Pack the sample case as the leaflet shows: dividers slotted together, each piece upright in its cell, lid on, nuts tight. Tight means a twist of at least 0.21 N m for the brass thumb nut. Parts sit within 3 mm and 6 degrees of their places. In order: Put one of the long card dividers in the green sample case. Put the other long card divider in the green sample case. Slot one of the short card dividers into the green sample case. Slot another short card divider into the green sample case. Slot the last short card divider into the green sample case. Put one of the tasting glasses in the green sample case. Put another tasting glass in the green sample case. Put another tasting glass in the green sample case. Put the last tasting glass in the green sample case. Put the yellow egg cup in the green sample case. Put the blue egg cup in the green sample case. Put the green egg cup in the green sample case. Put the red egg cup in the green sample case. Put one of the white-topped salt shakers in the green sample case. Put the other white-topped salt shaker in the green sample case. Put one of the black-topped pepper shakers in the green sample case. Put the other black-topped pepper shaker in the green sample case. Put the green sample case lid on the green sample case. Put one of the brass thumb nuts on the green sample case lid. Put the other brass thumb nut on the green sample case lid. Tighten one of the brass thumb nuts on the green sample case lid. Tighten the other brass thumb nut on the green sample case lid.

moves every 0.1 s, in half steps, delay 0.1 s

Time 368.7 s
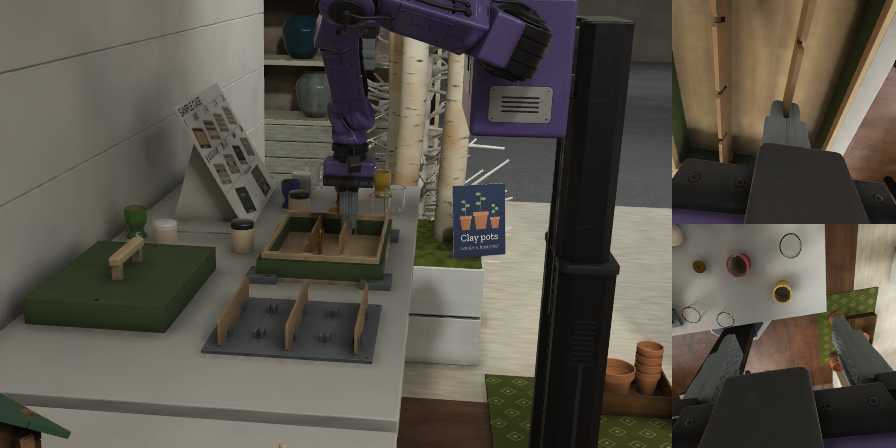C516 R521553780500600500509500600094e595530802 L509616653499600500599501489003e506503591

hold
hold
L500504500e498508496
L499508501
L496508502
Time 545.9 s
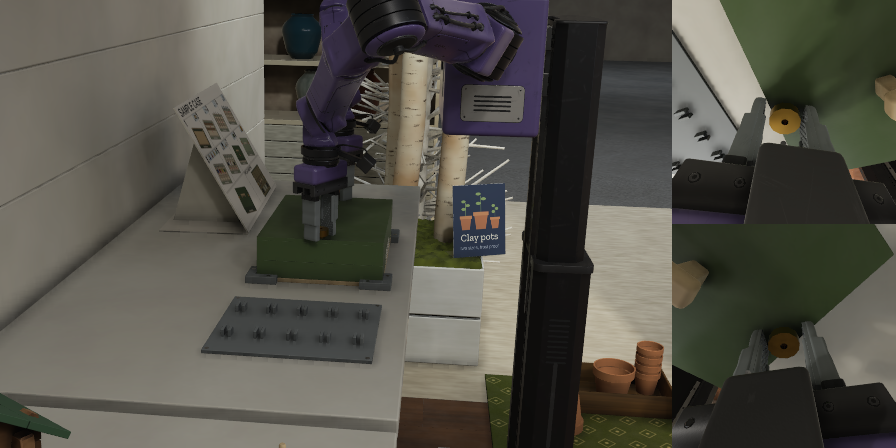C516 R503610689500600500421500561037e507505756 L496610619500600500551500586037e519511552

R500500500501360501500e501528523 L500500500500360500500
R501500501501376501485 L500500500500376500485
R501500499500452500500 L501500501500452500500
R500500500500540500500e500492494 L501498501500540500500e503504494
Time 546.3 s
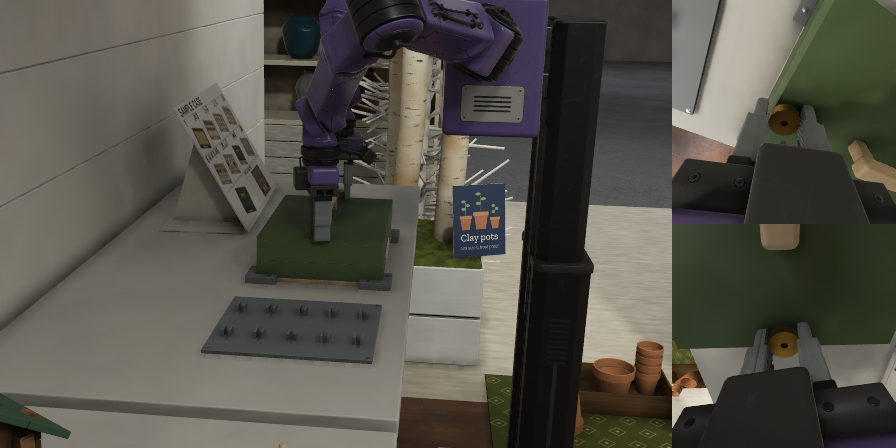C516 R504610689500600500401500487028e507510759 L496610619500600500475500597028e518510552

R500500500500608500500 L501498499500608500500
R500500500500634500492e500476483 L501498499500634500500
R499500499500640500504 L501498499500640500493
R499500499500642500500e499474480 L501498499500642500504e505508494
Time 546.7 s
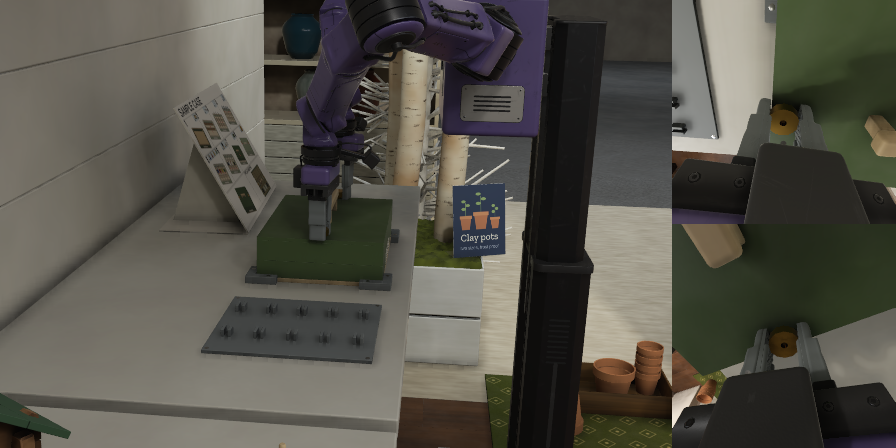C516 R504610689500600500409500542027e507507758 L496610619500600500530500595027e518510552

R497500500500642500500 L500498497500642500500
R497500500500642500500e502472477 L500498497500642500500e505510494
R497500500500642500500 L500498497500642500500
R497498500500642500500e505470474 L500498497500642500500e505510494
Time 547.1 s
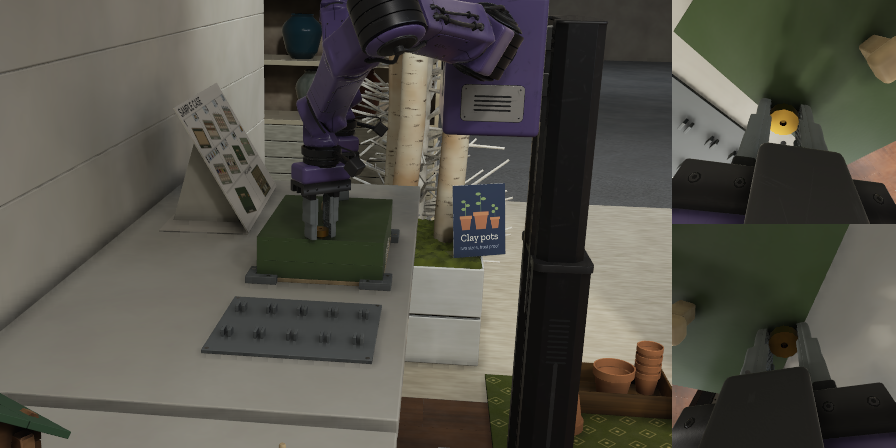C516 R504610689500600500460500592027e507502754 L496610620500600500586500551027e519511552

R496498502500642500500 L500498497500642500500
R496498502500626500510e505472474 L500498497499628501510e505508494
R497498503500550500500 L498498496499550501500
R499500501500460500500e499512513 L500498497500462500500
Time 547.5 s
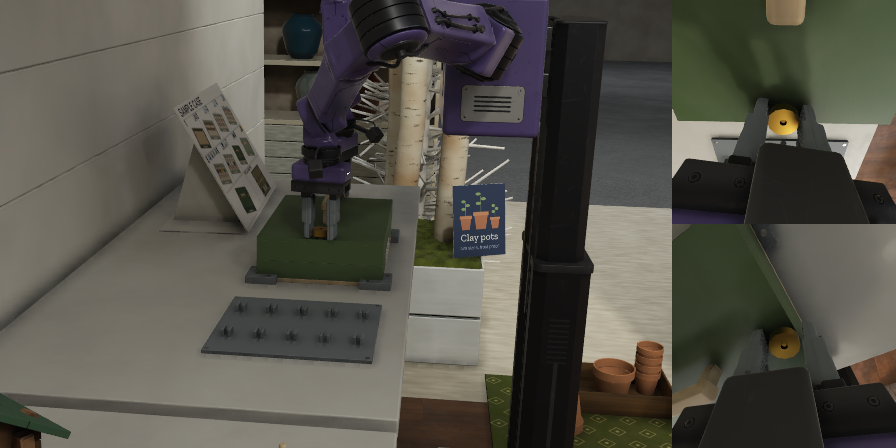C516 R504610689500600500540500592037e508496749 L496610619500600500596500473032e520513551

R501500501500392500500e497526527 L500500500500392500500
R501500501500366500500e495536531 L500500503500366500500
R500500500500360500500 L499500501499360499500e494494503
R500502500501360501500 L500500500500360500500
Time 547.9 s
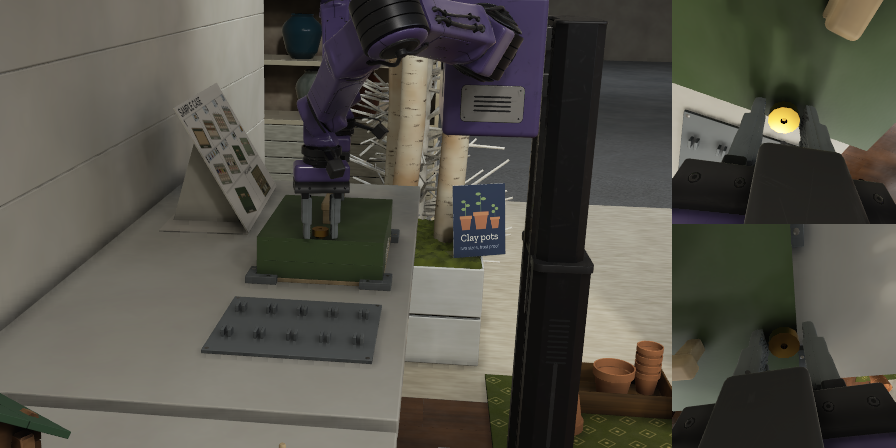C516 R504610689500600500491500600037e507499752 L496610619499600500598500521037e520512551

R500500500501360501500e498532523 L500500500500360500500
R500500500500360500500 L501500499500360500500
R500500500500360500500e501534525 L500500500500360500500e497494503
R500500500500360500500 L500498500500360500500
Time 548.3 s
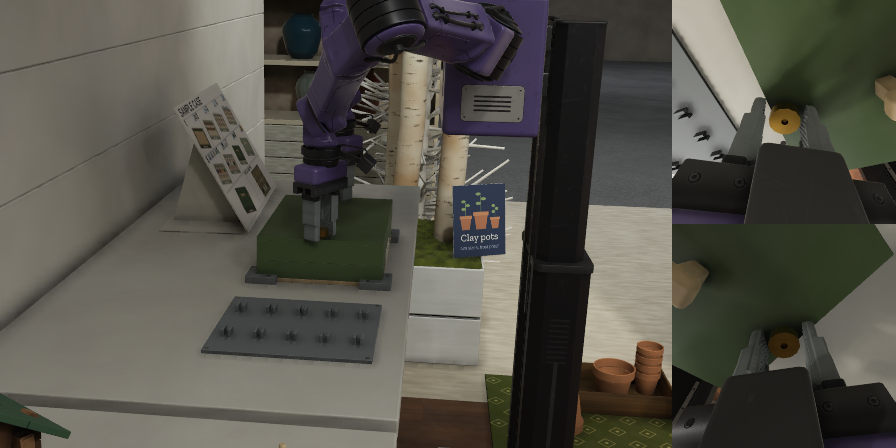C516 R503610689500600500421500561037e507505756 L496610619500600500550500586037e519511552

R500500500500358500500e501530520 L500500500500360500500
R500500500500366500500 L500500500500366500500
R500500500500406500500 L500500500500406500500e499496501
R500500500500450500500 L500500500500450500500
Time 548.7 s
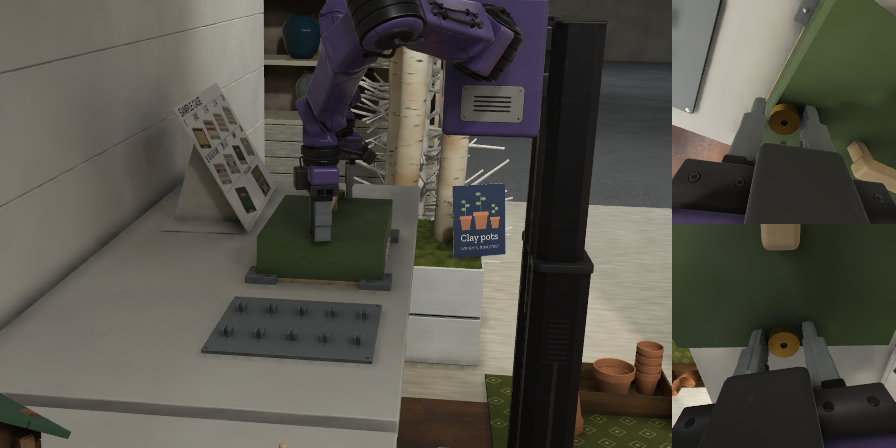C516 R503610689500600500401500484037e507510759 L496610619500600500472500596037e518509553

hold
hold
hold
R500500500500548500485e500494500 L501498501500546500485
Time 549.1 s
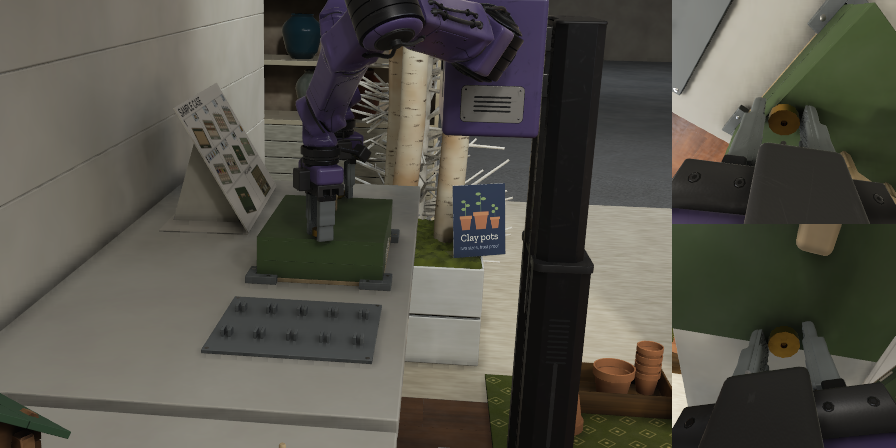C516 R503610689500600500404500471037e507511760 L496610619500600500460500592037e518509553

R501500501500594500500 L501498501500592500500
R499500501501630501500e498478484 L501500501500628500500e504508493
R499500501501640501500 L501500499500638500500
R499500501501642501492e500472483 L501500499500642500500
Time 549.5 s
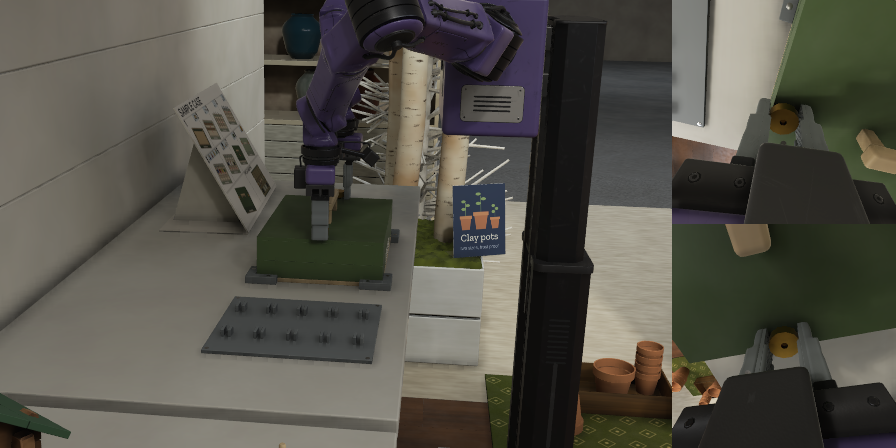C516 R504610689500600500403500522028e507508759 L496610619500600500510500600028e518510552

R499500501500642500500 L501500499500642500492
R499500501500642500500e501470479 L500500497499642499500e505510494
R499500501500642500500e502468477 L500500497499642499500
R499500501500642500500e502472474 L500500497499642499500
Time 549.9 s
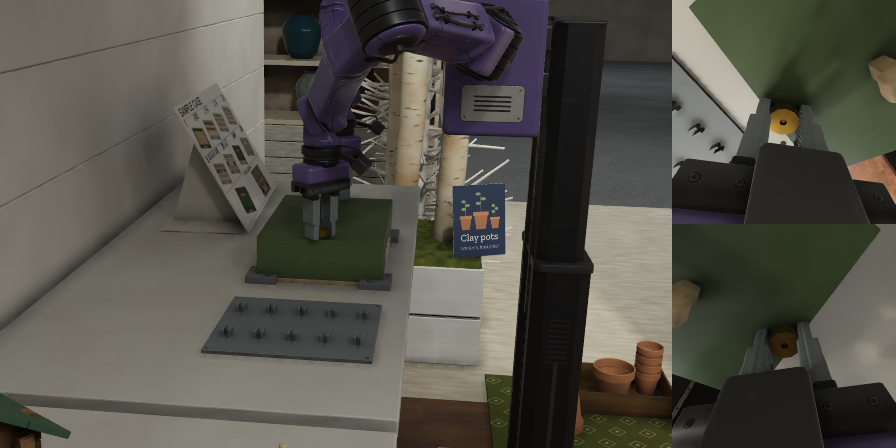C516 R504610689500600500442500582028e507504755 L496610620500600500574500568028e519511552

R499500501500642500500 L500500497500642500500
R499500501500642500500e505464469 L500500497500640500500
R499498501500626500510e505470472 L500500497499626501510
R499498501501550501509 L500498497499548501509
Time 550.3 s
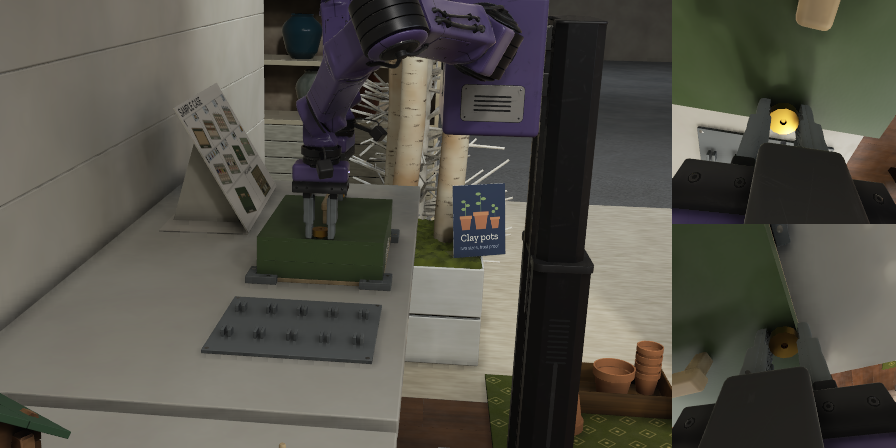C516 R504610689500600500531500595028e507498750 L496610619500600501598500481028e520513551

R499498501500460500500e499512513 L499498499499460501500e500498500
R500500503500392500500 L499498501500392500500
R500502503500366500500e497536533 L499500501500366500500e497496503
R500500500500360500500 L499500501500360500500
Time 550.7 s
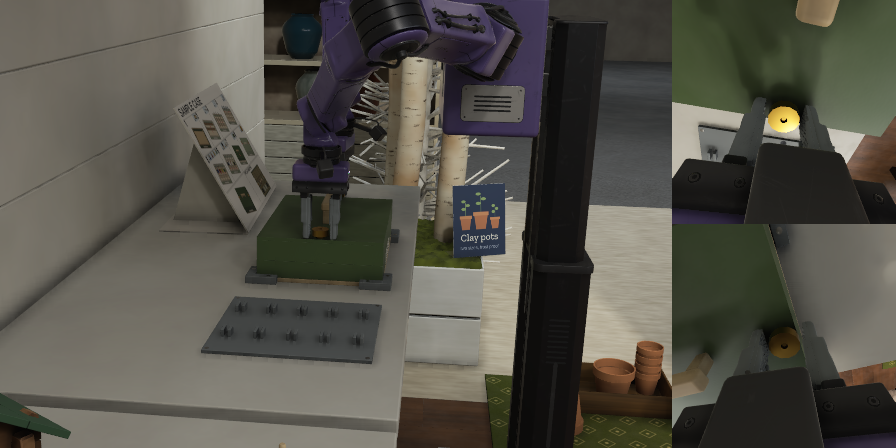C516 R503610689500600500512500599037e508498751 L496610619500600500600500501037e520513551

R500502500500360500500e497536527 L500500500500360500500e497494503
R501500499500360500500e498534526 L501500499500360500500
R500500500501360501500 L500500500500360500500
R500500500501360501500e499530521 L500500500500358500500e497494503
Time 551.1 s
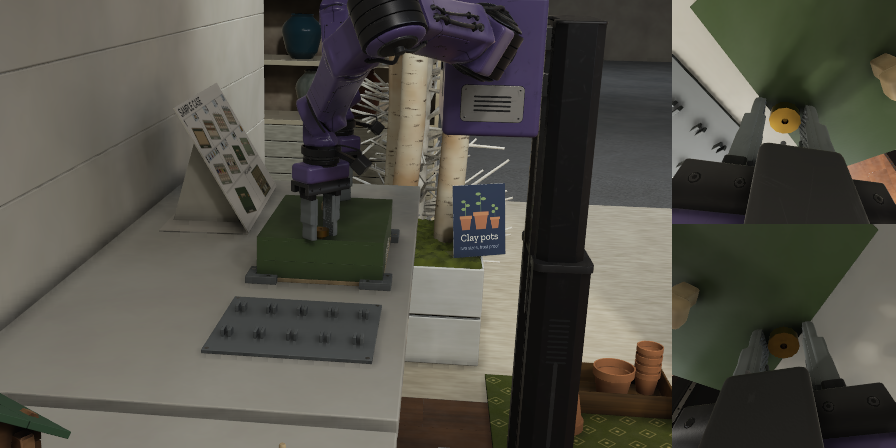C516 R503610689500600500435500576037e507504755 L496610619500600500567500574037e519511551

R500500500500360500500 L500500500500358500500
R500500500500360500500e501532523 L501500501500360500500
R500500500500374500485 L501500501500376500485
R500500500500452500500 L500500500501452501500e503498497
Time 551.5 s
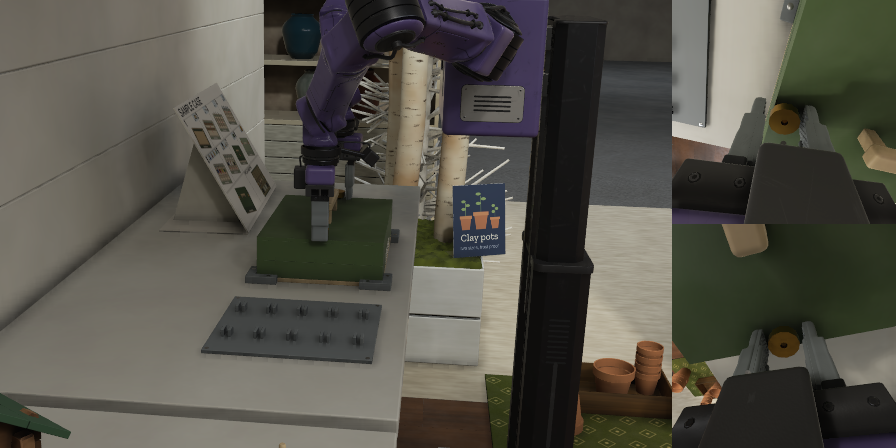C516 R503610689500600500400500503037e507509759 L496610619500600499491501600037e518510552

R501500501500540500500e500492494 L500500500500540500500
R499500501500608500500 L501500499500608500500
R499500501500634500500e500476483 L501500499500634500500e507510493
R499500501500642500500 L500500497500642500500
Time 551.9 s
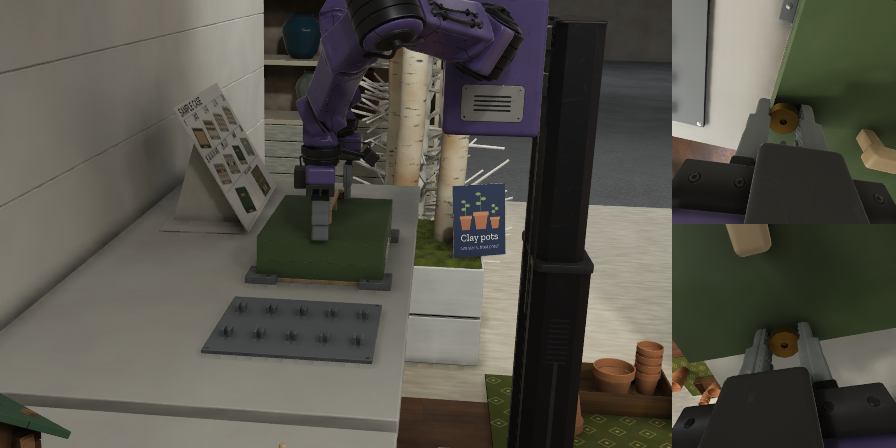C516 R504610689500600500401500512029e507509759 L496610619500600500500500600029e518510553

R499500501500644500490e499474480 L500500497500642500490e508512494
R499500501500644500500 L500500497500644500500
R499500501500642500500e501472479 L500500497499642499500e505512494
R499500501500642500500 L500500497499642499500
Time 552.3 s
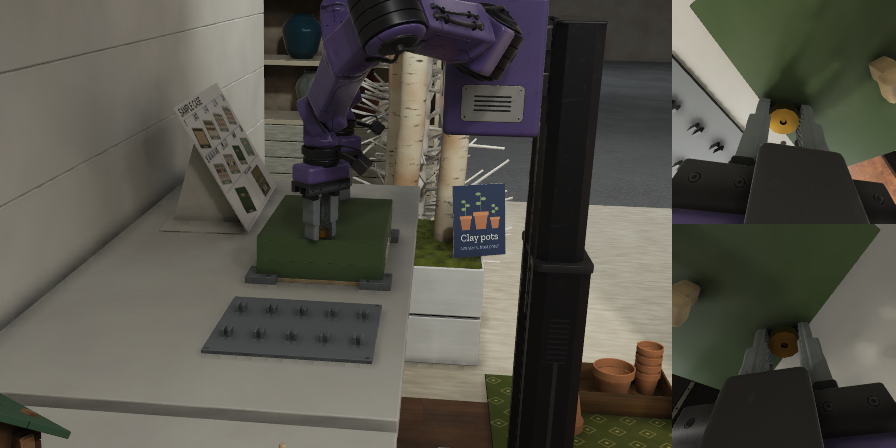C516 R504610689500600500442500582029e507504755 L496610619500600500573500568029e519511552

R499500501500642500500e504468476 L500500497499642499500
R499500501500644500500e505468472 L500500497500642500500
R499500501500628500510 L500498497500628500510
R499500501500550500508e501492493 L500498497500552500508
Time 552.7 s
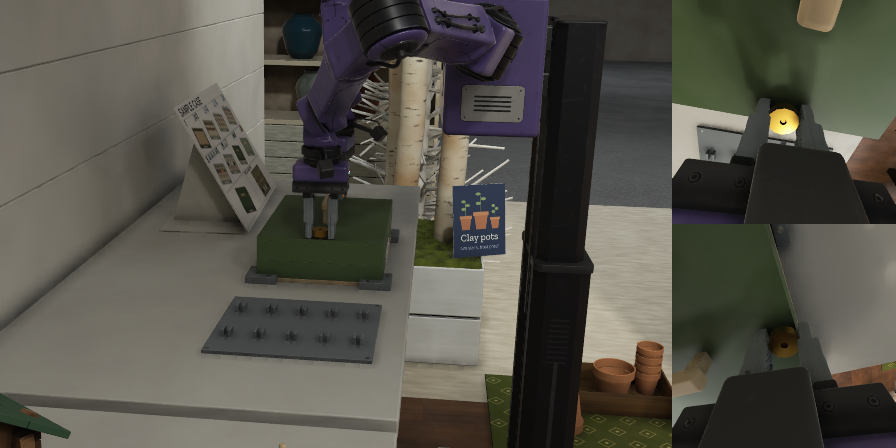C516 R504610689500600500521500598029e507498751 L496610620500600500600500492029e520513551

R500498500500460500500 L499498499500462500500e500496500
R501500501500392500500 L500500500500392500500
R500500503500368500500e497532527 L499500501499366499500e496496504
R500500503500362500500 L501500501499360499500
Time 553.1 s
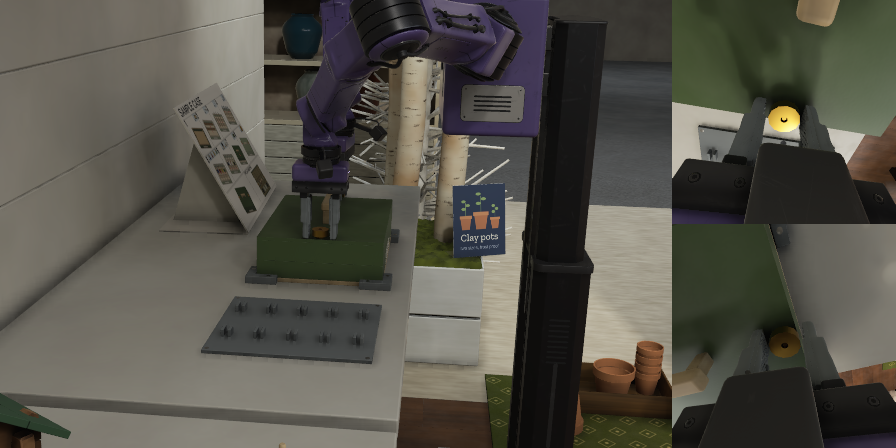C516 R504610689500600500512500599037e507499751 L496610619500600500600500501037e520513551

R500500500500360500500e498534528 L500500500500360500500
R500500500500358500500 L500500500500360500500e497494503
R500500500500358500500 L500500500500360500500
R500500500501360501500e499530518 L500500500500360500500e497494503
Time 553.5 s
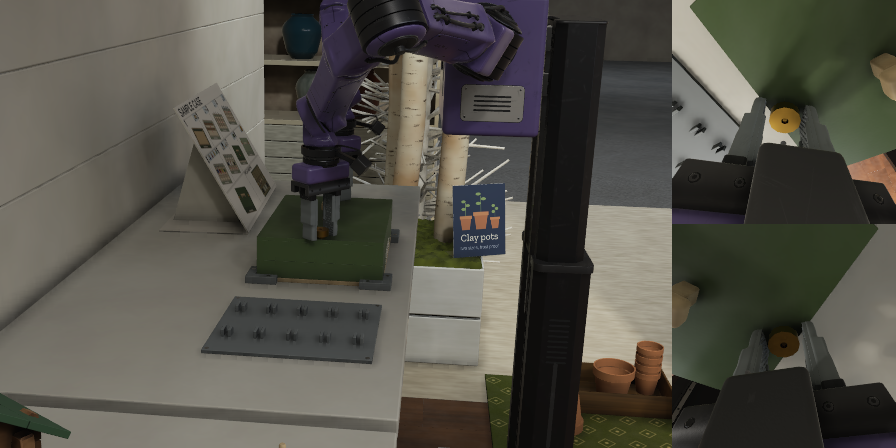C516 R504610689500600500435500576037e507504756 L496610619500600500567500574037e519511551

R500500500501360501500 L500500500500358500500
R500500500500360500500e499530518 L500500500500358500500e499494504
R500500500500368500500 L500500500500366500500
R500500500500406500500e502522516 L501500501500406500500
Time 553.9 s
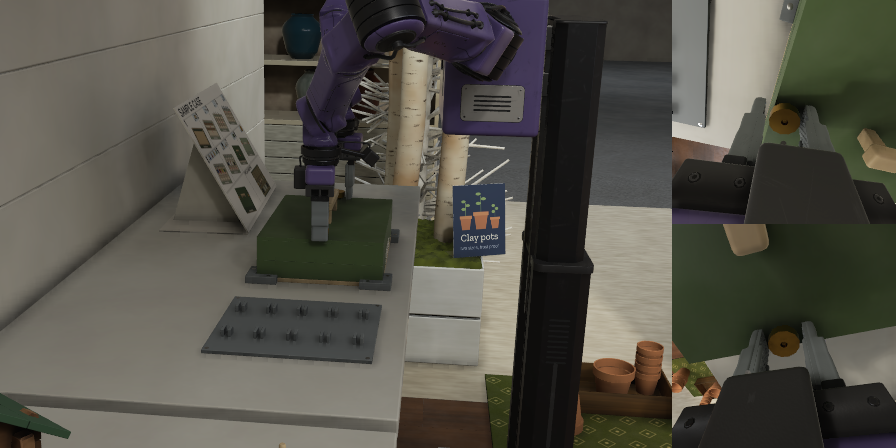C516 R503610689500600500400500503037e507509759 L496610619500600500490500599037e519510552

R500500500500450500500
L501500501500484500500
hold
hold
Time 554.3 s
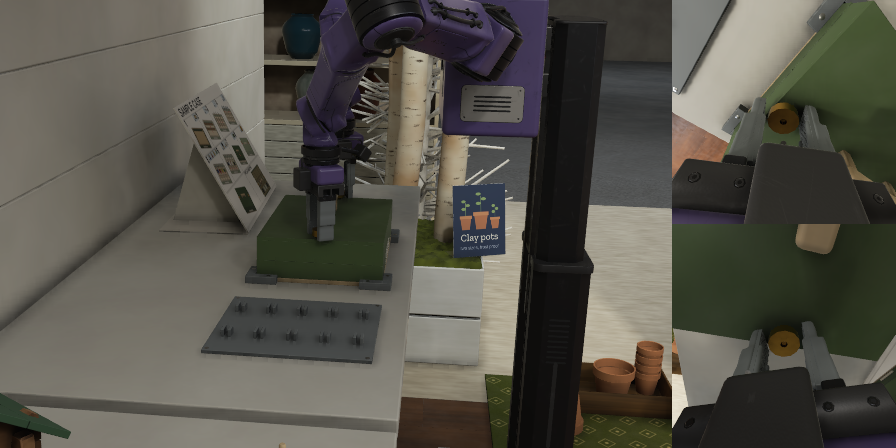C516 R503610689500600500404500472037e507511761 L496610619500600500460500592037e518509553

hold
R500500500500546500485 L500500500500548500485
R500500500500592500500e498482487 L500500500500594500500e505508491
R500500500500628500500 L501500499500630500500
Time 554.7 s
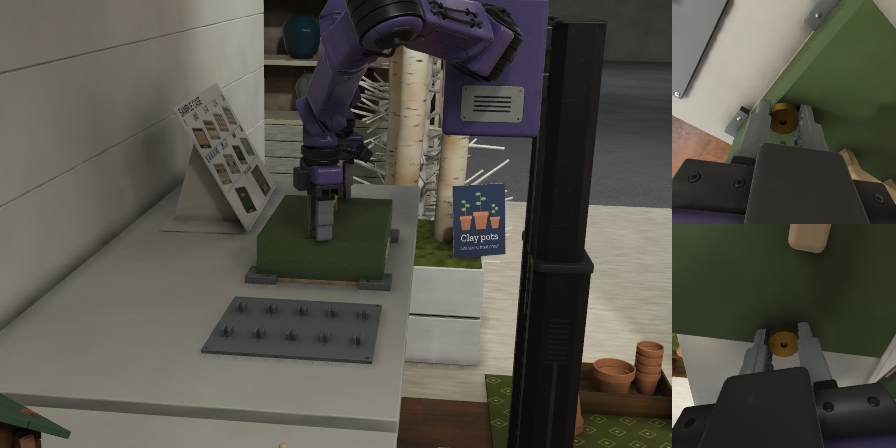C516 R503610689500600500403500477029e507511760 L496610619500600500464500593028e518509553

R500500500500638500500e500474483 L500500497500638500500e504512496
R500500500500640500500e499474480 L500500497500640500493
R500500500500636500493 L500500497500636500504
R500500500500476500504e500504503 L500500500500476500500e499498501
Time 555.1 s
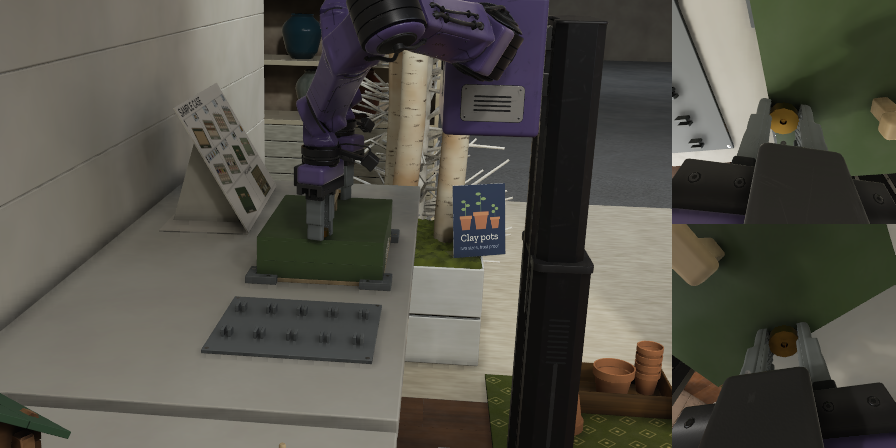C516 R504610689500600500420500560027e507507757 L496610619500600500549500587028e519511552

hold
L497500500500418500490
hold
hold
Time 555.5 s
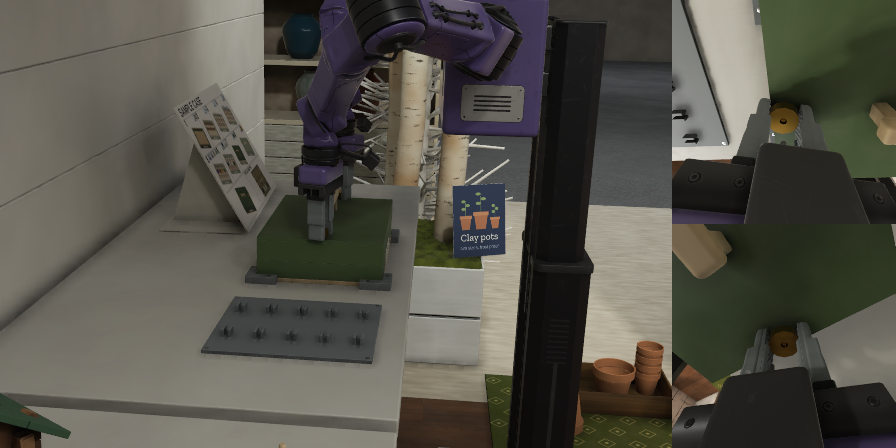C516 R504610689500600500410500545027e507507758 L496610619500600500534500594028e519510552

L499500499500510500490
L499500499500522500500
L499500499500524500500
hold
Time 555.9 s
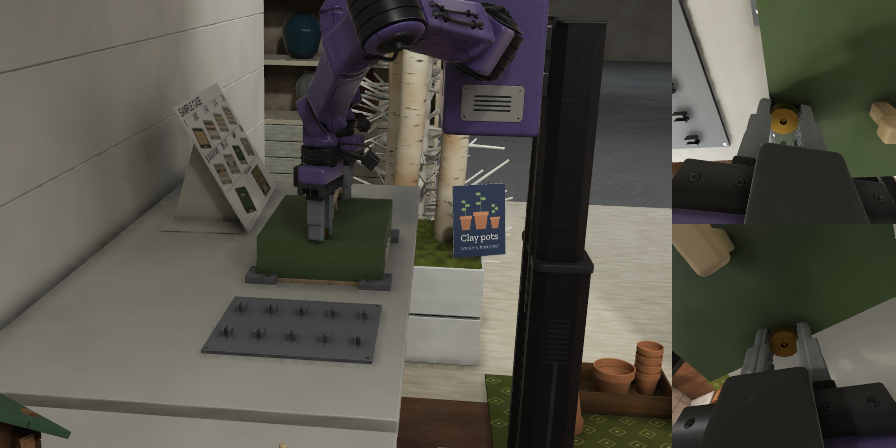C516 R504610689500600500409500542027e507507758 L496610619500600500537500593027e519510552

hold
hold
hold
R500500500500540500500
